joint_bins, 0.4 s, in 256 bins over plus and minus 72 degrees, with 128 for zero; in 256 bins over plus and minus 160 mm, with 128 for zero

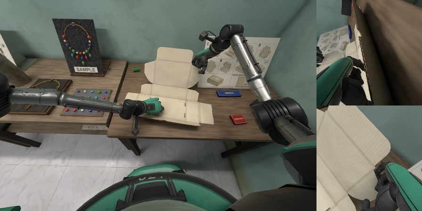R joints 52 35 -22 78 51 -91 12, 585 -282 152, -29 16 -94, 96 10 -28, 30, tips 16 17 107, 15 80 108, 6 43 73, -10 40 66, -21 39 60. L joints 91 30 -124 107 3 -26 35, 465 -31 15, 62 -3 -78, 4 100 -1, 49, tips 14 -3 124, 16 -91 125, 6 -44 74, -10 -40 66, -21 -39 60. Torso joints 262. Base. Head -7 49. Camera 120 -9 525, 57 -8 -82, -12 -99 1

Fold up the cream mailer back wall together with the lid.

122 134 135 136 152 120 94 73 128 128 128 129 127 127 127 128 129 128 128 128 128 128 128 128 128 128 128 128 128 128 91 127 128 128 126 129 128 128 128 128 128 128 128 128 128 128 128 128 128 128 128 128
